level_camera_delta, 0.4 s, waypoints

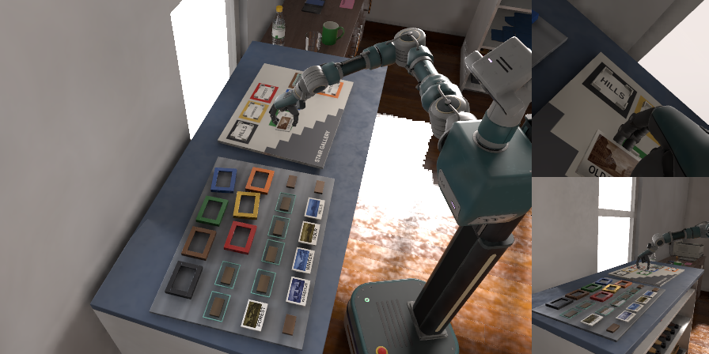R 83 1070 1208, 8 100 1, -94 7 32, 49, tips 15 14 124, 23 78 125, 6 78 125, -10 42 56, -22 41 51. Base. Camera 1144, 1 75 66, 100 -1 0

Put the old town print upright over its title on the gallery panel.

R500517585500501500485t501514498i499492499m500494498r500500501l501500501 B500500500
